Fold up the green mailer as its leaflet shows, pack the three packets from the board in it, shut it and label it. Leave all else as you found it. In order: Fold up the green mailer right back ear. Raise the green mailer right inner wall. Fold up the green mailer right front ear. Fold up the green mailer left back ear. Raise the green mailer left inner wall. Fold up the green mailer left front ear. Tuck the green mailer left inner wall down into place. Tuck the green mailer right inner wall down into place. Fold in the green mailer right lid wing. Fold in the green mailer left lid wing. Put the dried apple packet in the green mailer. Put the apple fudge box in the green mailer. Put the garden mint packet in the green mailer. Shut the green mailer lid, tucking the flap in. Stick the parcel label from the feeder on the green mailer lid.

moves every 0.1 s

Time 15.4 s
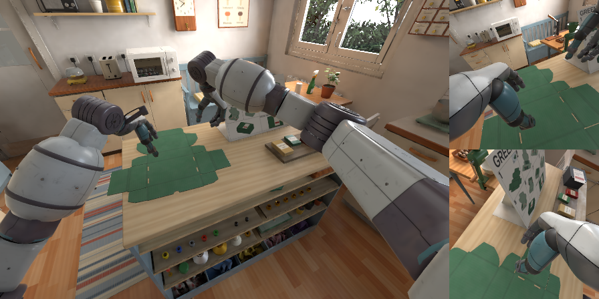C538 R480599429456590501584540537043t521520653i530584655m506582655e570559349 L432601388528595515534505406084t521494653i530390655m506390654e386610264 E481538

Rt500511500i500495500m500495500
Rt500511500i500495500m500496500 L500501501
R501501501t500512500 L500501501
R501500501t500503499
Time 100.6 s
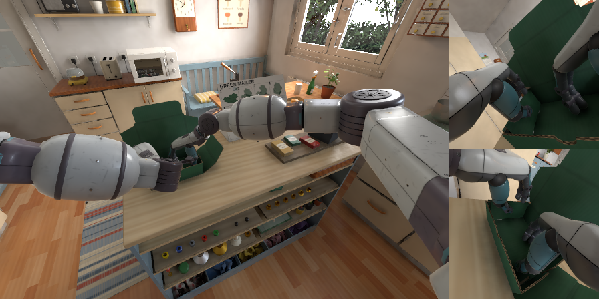C538 R456632390492599489406496533058t521520653i530598655m506598654e587550347 L424619380460581543564559450036t523470653i530414655m506414655e379533288 E481538

L499502501510492503500t498505500i500495500m500496500
Rt503489501 L498500500506491499500t498502500i500499500m500499500
Rt503489501 L497501500504490496500t498504500i500497500m500496500
Rt503488501 L496502499503490495500t497503500i501500500m500499500
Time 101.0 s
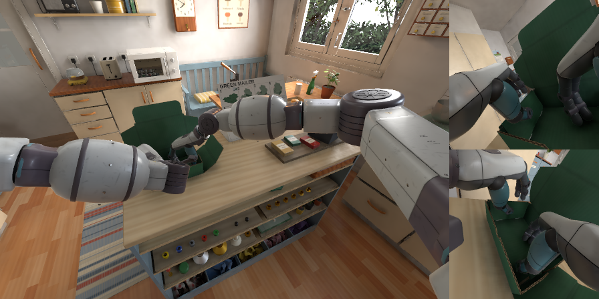C538 R456632390493599489406496533058t521520653i530598655m506598654e587550347 L423618379456577546570561464043t522474653i530410655m506411655e382538290 E481538

L497504498504489494500t497506500i500497500m500496500
L497505498505488493500t497503500i500499500m500499500
Rt503487501 L498506497506488493500t497503500i500499500m500498500e503515502
L498506497506489493500t498500500i500501500m500501500e503513502
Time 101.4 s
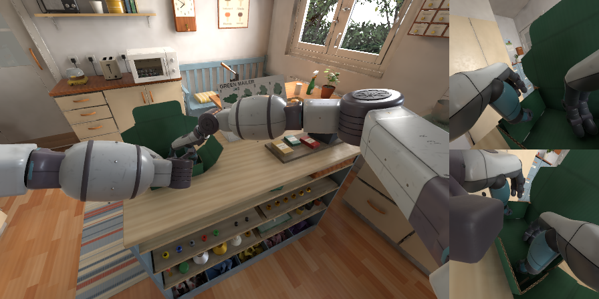C538 R456632391493599489406496533058t521519653i530598655m506598654e587550347 L422619378456578545581556481048t522477653i530409655m506409655e383544291 E481538

L499506497506489493500t499497500
Rt503487501 L500508497505489491500t500490498i500505499m500503499
L500507497505489491500t501481496i500511498m500506498
Rt504486500 L501508497504490491500t501473493i500517496m500509497e500511499
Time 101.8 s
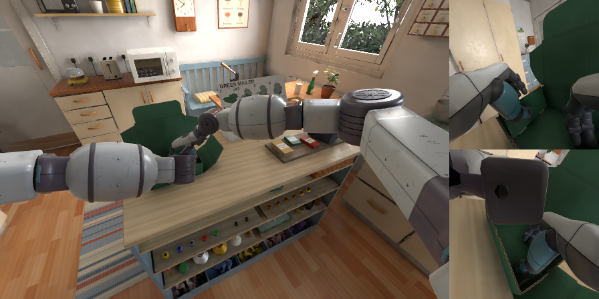C538 R456632390493599489406496533058t521519654i530598655m506598654e587550347 L423621375460580545589546498032t523468652i530418653m506414653e383551290 E481538

L501507496504490491500t501474493i500514496e502504501
Rt503485500 L501506496504489490500t501476493i499511497m500505499e502500501
L500505497503490489500t500481494i499507498e498503498
R503519497 L499504499501491487500t499486495i500505498e494506495
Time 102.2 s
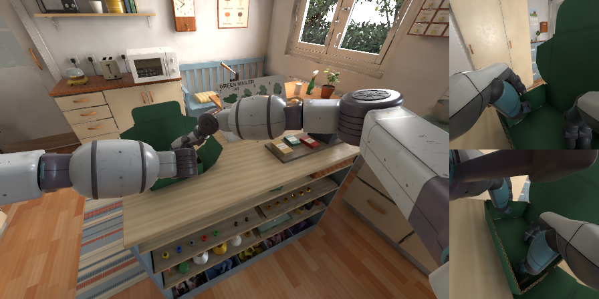C538 R456632390492599489406496533059t522519653i530598655m506598654e587550347 L424624374464582544593534512015t525457650i529424651m506420652e383553290 E481538

L498504499500492485500t498484495i500511498m500506500e491509492
Rt502484500 L499504499499492485500t497490498i500508499m500504501e490509491
L500506499499492485500t497491498i500507499m500503500e491510491
Rt502485501 L500507500499492484500t497495499i500503500m500501501e490510490
